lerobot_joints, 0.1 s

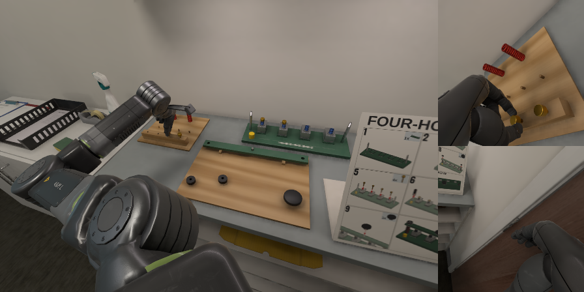R joints 116 82 -61 120 -85 103 -142, 346 -362 312, 0 0 -100, 100 0 0, 96, tips 15 -12 123, 21 106 124, 4 106 125, -13 107 122, -28 104 102. L joints 120 131 -101 111 45 -81 31, 150 710 60, -22 13 -97, -53 -85 0, 4, tips 15 -33 124, 16 -59 125, 6 -44 67, -10 -40 59, -21 -40 53. Torso joints 247. Base. Head 62 39. Camera 69 76 493, 31 69 -66, 88 -47 -7
{"right_j1.pos": 116.1, "right_j2.pos": 81.8, "right_j3.pos": -61.3, "right_j4.pos": 120.1, "right_j5.pos": -85.2, "right_j6.pos": 102.6, "right_j7.pos": -141.8, "right_grip.pos": 100, "right_thumb_x.pos": 15.0, "right_thumb_y.pos": -12.0, "right_thumb_z.pos": 123.1, "right_index_x.pos": 21.1, "right_index_y.pos": 105.6, "right_index_z.pos": 124.2, "right_middle_x.pos": 3.9, "right_middle_y.pos": 106.2, "right_middle_z.pos": 125.3, "right_ring_x.pos": -12.5, "right_ring_y.pos": 106.7, "right_ring_z.pos": 121.6, "right_little_x.pos": -28.2, "right_little_y.pos": 104.4, "right_little_z.pos": 102.2, "left_j1.pos": 120.4, "left_j2.pos": 130.8, "left_j3.pos": -100.9, "left_j4.pos": 110.7, "left_j5.pos": 45.1, "left_j6.pos": -81.3, "left_j7.pos": 31.1, "left_grip.pos": 4, "left_thumb_x.pos": 15.3, "left_thumb_y.pos": -32.7, "left_thumb_z.pos": 124.2, "left_index_x.pos": 15.7, "left_index_y.pos": -58.8, "left_index_z.pos": 125.0, "left_middle_x.pos": 6.1, "left_middle_y.pos": -43.6, "left_middle_z.pos": 66.9, "left_ring_x.pos": -9.8, "left_ring_y.pos": -39.7, "left_ring_z.pos": 59.3, "left_little_x.pos": -21.2, "left_little_y.pos": -39.9, "left_little_z.pos": 53.4, "t1.pos": 246.8, "forward.pos": 0.0, "left.pos": 0.0, "turn_left.pos": 0.0, "pan.pos": 62.2, "tilt.pos": 39.2}

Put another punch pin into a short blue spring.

{"right_j1.pos": 116.1, "right_j2.pos": 81.8, "right_j3.pos": -61.3, "right_j4.pos": 120.1, "right_j5.pos": -85.1, "right_j6.pos": 102.5, "right_j7.pos": -141.8, "right_grip.pos": 100, "right_thumb_x.pos": 14.9, "right_thumb_y.pos": -11.9, "right_thumb_z.pos": 123.1, "right_index_x.pos": 21.1, "right_index_y.pos": 105.6, "right_index_z.pos": 124.3, "right_middle_x.pos": 3.9, "right_middle_y.pos": 106.2, "right_middle_z.pos": 125.3, "right_ring_x.pos": -12.6, "right_ring_y.pos": 106.7, "right_ring_z.pos": 121.6, "right_little_x.pos": -28.2, "right_little_y.pos": 104.3, "right_little_z.pos": 102.2, "left_j1.pos": 120.1, "left_j2.pos": 130.5, "left_j3.pos": -100.1, "left_j4.pos": 110.8, "left_j5.pos": 45.5, "left_j6.pos": -81.9, "left_j7.pos": 30.9, "left_grip.pos": 0, "left_thumb_x.pos": 16.1, "left_thumb_y.pos": -41.3, "left_thumb_z.pos": 122.0, "left_index_x.pos": 16.9, "left_index_y.pos": -50.9, "left_index_z.pos": 122.9, "left_middle_x.pos": 6.1, "left_middle_y.pos": -43.6, "left_middle_z.pos": 64.4, "left_ring_x.pos": -9.9, "left_ring_y.pos": -40.7, "left_ring_z.pos": 57.5, "left_little_x.pos": -21.1, "left_little_y.pos": -40.5, "left_little_z.pos": 51.8, "t1.pos": 246.8, "forward.pos": -0.1, "left.pos": 0.1, "turn_left.pos": 0.0, "pan.pos": 62.0, "tilt.pos": 39.1}
